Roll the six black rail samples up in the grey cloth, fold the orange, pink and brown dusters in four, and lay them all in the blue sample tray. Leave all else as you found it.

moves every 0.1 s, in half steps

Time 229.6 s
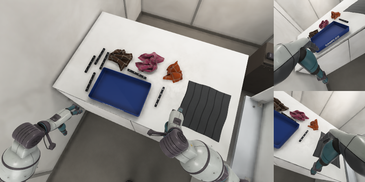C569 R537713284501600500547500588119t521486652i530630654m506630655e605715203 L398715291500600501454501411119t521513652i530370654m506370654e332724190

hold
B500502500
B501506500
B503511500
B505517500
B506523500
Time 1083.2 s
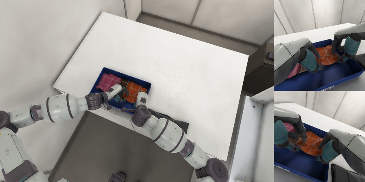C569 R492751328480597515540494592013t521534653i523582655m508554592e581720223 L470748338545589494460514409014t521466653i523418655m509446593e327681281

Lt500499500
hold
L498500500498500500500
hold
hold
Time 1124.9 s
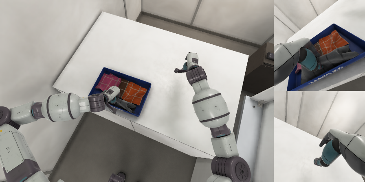C569 R571722380494595530539474588037t521518653i522598655m508554593e592692229 L455747335500600499460499408012t518465654i530434656m507431658e332678286

L502510513
L504510513
L504510513
L504510511
L502510509
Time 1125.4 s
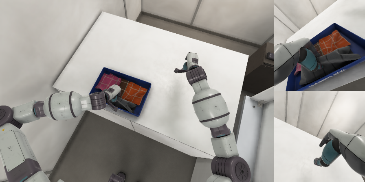C569 R571722380494595530539474588037t521518653i522598655m508554593e591692229 L456748337499600499460499408012t518464654i530434656m507431658e333679287

L501510506
hold
hold
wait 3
L500506502
hold
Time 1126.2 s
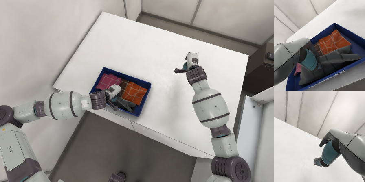C569 R571722380494595530539474588037t521518653i522598655m508554593e592692229 L456748338499600499460499408012t518464654i530434656m507431659e334679287

hold
hold
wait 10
L500508502t507461486i499526488m500518490
L500506502t505477493i500507497m499506494
L500504500t504500498i500487499m499487497
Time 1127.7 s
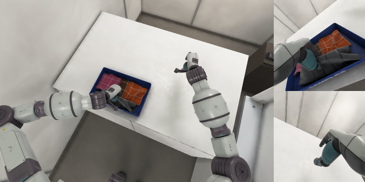C569 R571722380494595530539474588037t521518653i522598655m508554593e592692229 L456749338499600499460499408012t518462653i530431657m506428658e334679287

L498500500t504514500i500481499m500481498
L498496500t503520501i500476499m500482498
Lt502520500i500477497m500482496
L500496498t500507500i500486498m500486496
Lt500500499i500497499m500494498
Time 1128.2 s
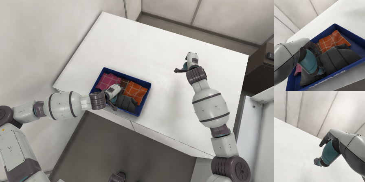C569 R571722380494595530539474588037t521518653i522598655m508554593e592692229 L456748338500600500460500408060t522481653i530401653m506401653e333679287

Li500503501m500501501
Lt500498500i500504501m500505502
hold
hold
hold
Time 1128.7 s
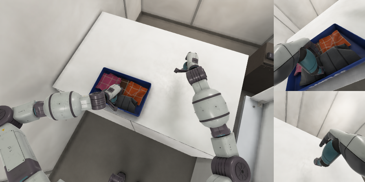C569 R571722380494595530539474588037t521518653i522598655m508554593e592692229 L456748338500600500460500408053t522479653i530405654m506405655e333679287

hold
hold
hold
hold
hold
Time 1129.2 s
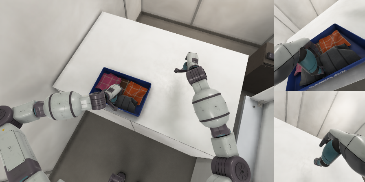C569 R571722380494595530539474588037t521518653i522598655m508554593e592692229 L456748338500600500460500408053t522479653i530405654m506405655e333679287

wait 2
L500494500
L500488500
L500482500
L500478500
L500476500
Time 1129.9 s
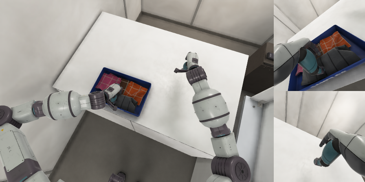C569 R571722380494595530539474588037t521518653i522598655m508554593e592692229 L456745338500600500460500408053t522479653i530405654m506406655e333678287

L500474502
L500474502
L498472502
L496468499
L496460501
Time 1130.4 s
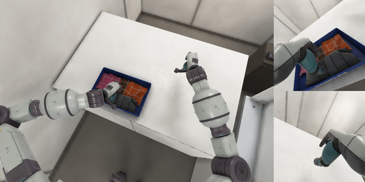C569 R571722380494595530539474588037t521518653i522598655m508554593e592692229 L456738338500600500460500408053t522479653i530405654m506406655e332676286

L495454503
L495456505e496480499
L495466503
L496474501
L498486500
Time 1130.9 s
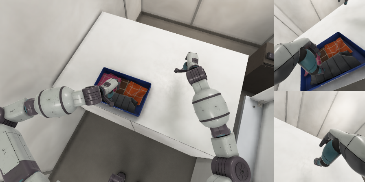C569 R571722380494595530539474588037t521518653i522598655m508554593e591692229 L454728338500600500460500408053t522479653i530405654m506406655e331672286

hold
hold
hold
L495492515500500498500t500504500i500496500m500496500
L488480532499500494500t500508500i500492500m500492500
L480466553500500488500t500511500i500489500m500489500
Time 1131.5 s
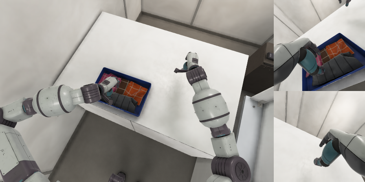C569 R571722380494595530539474588037t521518653i522598655m508554593e591692229 L454726341502600500460500408059t522482653i530402655m506402655e330671285

L477456569499500484500t500512500i500489500m500489500
L473456578499500484500t500512500i500489500m500489500
L471460580499500484500t500511500i500489500m500489500
L467466579501500484500t500510500i500490500m500490500
L465470581501500486500i500494500
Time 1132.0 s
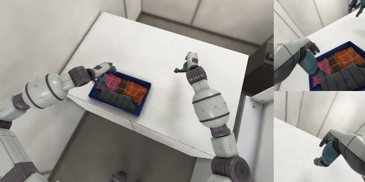C569 R571722380494595530539474588037t521518653i522598655m508554593e591692229 L447715360515599499460505409094t522499653i530384655m506385655e326669282

L464474583501500486500
L464478583500502488500
L462480584500500488500e503494505
L462480584502500488500
L462480584502500488500
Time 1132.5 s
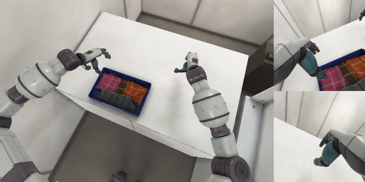C569 R571722380494595530539474589037t521518653i522598655m508554593e592692229 L438709382526597498460509409100t521503653i530382655m506382655e327668283

L462482583502500488500
L460482582500500488500
L463482581500500488500
L469484568502500490500
L479490549501500494500
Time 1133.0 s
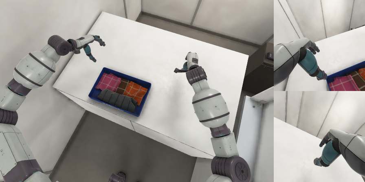C569 R571722380494595530539474588037t521518653i522598655m508554593e592692229 L430704402535594498460513409100t521503653i530382655m506382655e332670288

L489494524
hold
hold
L500500500
hold
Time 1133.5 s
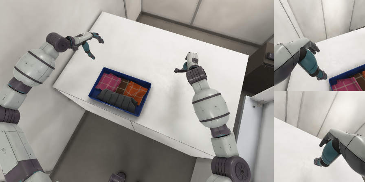C569 R571722380494595530539474588037t521518653i522598655m508554593e592692229 L428704405536593498460513409100t521503653i530382655m506382655e334671289

Lt521488502i501490497m500495500
Lt555459495i503470489m500482499
Lt571426475i505456479m500457493
Lt550404451i506460476m501445482
Lt498404442i505469475m501454477
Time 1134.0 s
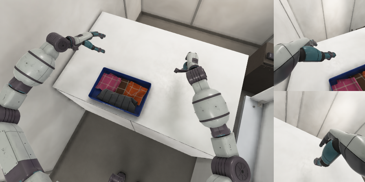C569 R571722380494595530539474588037t521518653i522598655m508554593e592692229 L428704405536593498460513409076t596436633i534340636m506340649e334671289

Lt482439460i503483483m501477484
Lt478469480i501494495m500489489
Lt492495498i496509509m500503502
Lt495515511i489547532m499546522
Lt487535517i487586535m500607509
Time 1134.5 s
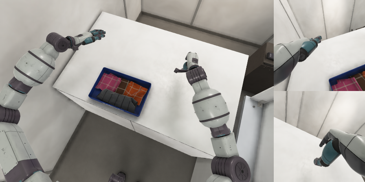C569 R571722380494595530539474588037t521518653i522598655m508554593e592692229 L428704405536593498460513409024t574377597i533338635m506327640e334671289

Lt474550511i493595521m502617465
Lt461556498i499573503m503580440
Li502538495
Lt482521493
Lt490506495i501506498m500501495
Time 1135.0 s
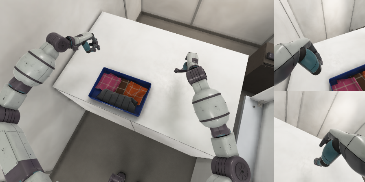C569 R571722380494595530539474588037t521518653i522598655m508554593e592692229 L428704405536593498460514409000t534444605i525435655m509445595e334671289

L500502498502500500500t498501496i501504499
L504512491506498501500t498501497
L507526483510498502500
L511544474517496505500i500502499
L516554466523496506500t499499499
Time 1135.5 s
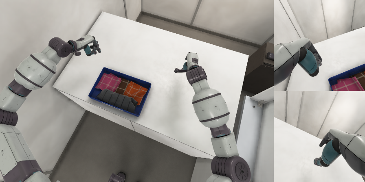C569 R571722380494595530539474588037t521518653i522598655m508554593e592692229 L429708403534594505461519410000t530446601i526439654m508446593e331671286

L520562459525496507500
L520564459525496507500i500501500
L520564459525494507500i500502500e480500478
L521564461523494506500i500501500e488506486
L520558467521496506500
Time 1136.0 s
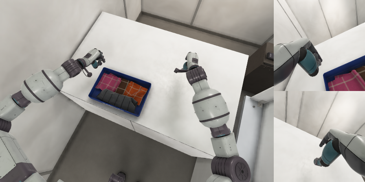C569 R571722380494595530539474589037t521518653i522598655m508554593e592692229 L434724393528592527463536414000t530445600i526441653m508446593e324672279

L517554473517496505500
L514548480513498505500i500501500
L513544484511498504500i500501500
L513544486511496504500
L515542486509496504500
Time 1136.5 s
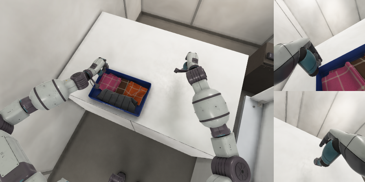C569 R571722380494595530539474588037t521518653i522598655m508554593e592692229 L438736388523589539464545418000t530445600i526440654m508446593e325677279

L515544486509496504500
L512542488510496502500
L510536490508498501500
L507526493506498501500i500501500
hold
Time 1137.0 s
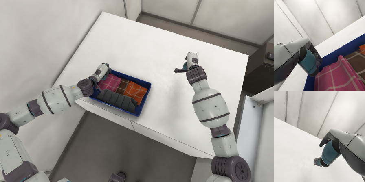C569 R571722380494595530539474588037t521518653i522598655m508554593e592692229 L441746386521587545465550421000t530445600i526440654m508446593e326683279

L502506498i500501500
hold
hold
hold
L500504500502500502500
L502510500501498504500
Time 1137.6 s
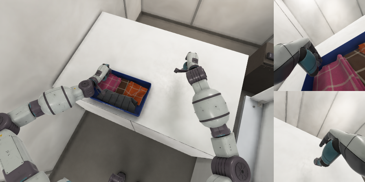C569 R571722380494595530539474588037t521518653i522598655m508554593e592692229 L441747386519586547465550421000t530445600i526441653m508446593e327684279

L504518499503496507500
L504522501502494509500
L504522501502496509500
L504518501503496507500
L502514500
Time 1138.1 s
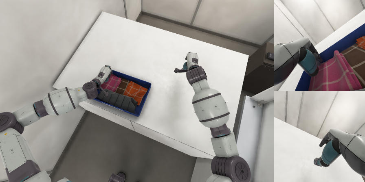C569 R571722380494595530539474588037t521518653i522598655m508554593e592692229 L442752386513586549465550421000t530445600i526441653m508446593e329688281

L500510500
L498510500
L500510500e503498505
L500508500
L500504500
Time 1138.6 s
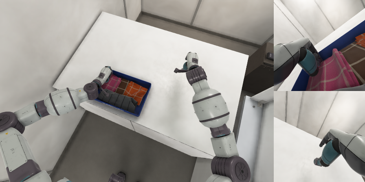C569 R571722380494595530539474589037t521518653i522598655m508554593e592692229 L442754386512586549465550421000t530445600i526441653m508446593e330688281

hold
L500502500
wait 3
L500502500
L500504500
L500506500
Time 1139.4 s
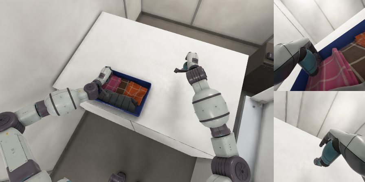C569 R571722380494595530539474588037t521518653i522598655m508554593e592692229 L442755386512586549465550421000t530445600i526441654m508446593e330689281

hold
L500504500
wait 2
L498504502
L493504503i500501500
L491504504
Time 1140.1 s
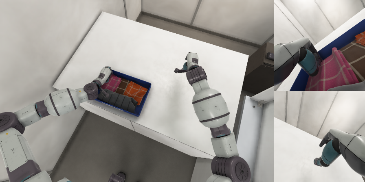C569 R571722380494595530539474588037t521518653i522598655m508554593e592692229 L441755386512586549465550421000t530445600i526440654m508446593e330689281

L491504504
L493502505
L493502505
L493504505
L491504504
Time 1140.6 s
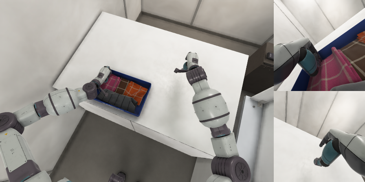C569 R571722380494595530539474588037t521518653i522598655m508554593e592692229 L439755387513586549465550421000t530445600i526440654m508446593e329688281

L491502504
L491502504
Li500502499
hold
hold
Li500501500
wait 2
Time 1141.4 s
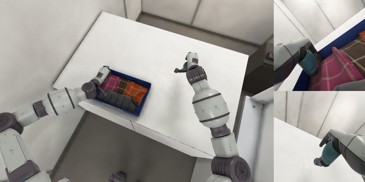C569 R571722380494595530539474588037t521518653i522598655m508554593e592692229 L438755387512586549465550421000t530446600i526441654m508446593e329688280

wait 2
L498504502
L495504503
L493502505
L491502504
L491504504
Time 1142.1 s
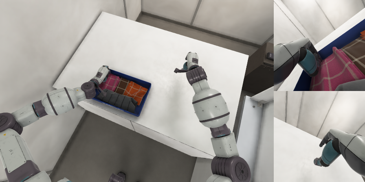C569 R571722380494595530539474588037t521518653i522598655m508554593e592692229 L437755388512586549465550421000t530446600i526440654m508446593e328687280

L493504503
L493502503
L493502505
hold
hold
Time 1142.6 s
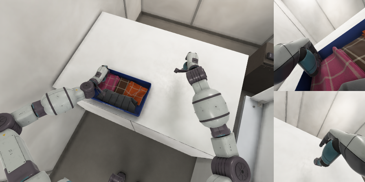C569 R571722380494595530539474588037t521518653i522598655m508554593e592692229 L436755389512586549465550421000t530446600i526441654m508446593e328687280

hold
L500500502
L500496502
L500492500
L500488500
L500484500i500501500
L500482500i500499500
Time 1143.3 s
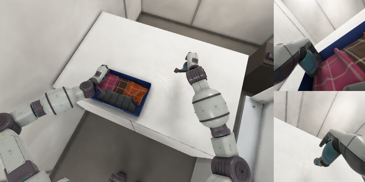C569 R571722380494595530539474588037t521518653i522598655m508554593e592692229 L435753389512586549465550421000t530446600i526441654m508446593e327686279

L498480500i500499500
L494476499498502498500i500501500
L492468499499504496500
L490464498497504493500i500501500
L489464496497504493500i500501500
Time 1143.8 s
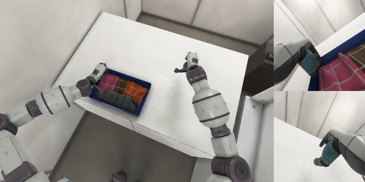C569 R571722380494595530539474588037t521518653i522598655m508554593e592692229 L434746388515586548465550421000t530445600i526441654m508446593e325682278

L488464498497504493500i500499500
L490470498497504495500
L494478499i500501500
L496488499498500498500
Li500501500
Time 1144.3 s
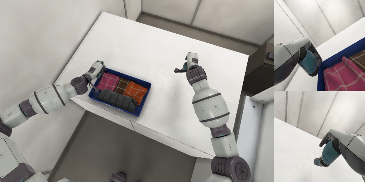C569 R571722380494595530539474588037t521518653i522598655m508554593e592692229 L432739388520587546465550421000t530445600i526441653m508446593e322678276

L500500500
hold
L502502498
L507504495498500502500i500501500
L514508488495500503500
L524512482491500504500
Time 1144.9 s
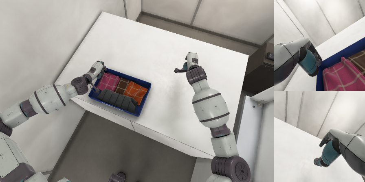C569 R571722380494595530539474588037t521518653i522598655m508554593e592692229 L434740387519588545465548420000t530445600i526440654m508446593e322678276

L533516476489500504500e514504515
L535516474487500506500e515502517
L535516474489500506500
L531520477491500504500
L524522480493500503500
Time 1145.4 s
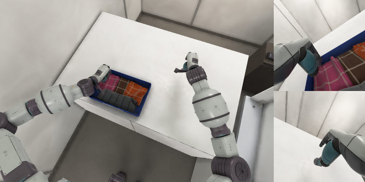C569 R571722380494595530539474588037t521518653i522598655m508554593e591692229 L442744380515592536463539416000t530445600i526440654m508446593e326680280

L517520487496500501500
L514518490
L512518492
L512516492
L512510492
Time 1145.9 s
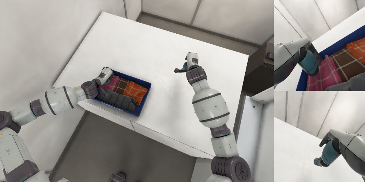C569 R571722380494595530539474588037t521518653i522598655m508554593e591692229 L445749377515593534463538415000t530445600i526440654m508446593e328683281

L511504494
L511502494
L511502494
L511500494
L511500494
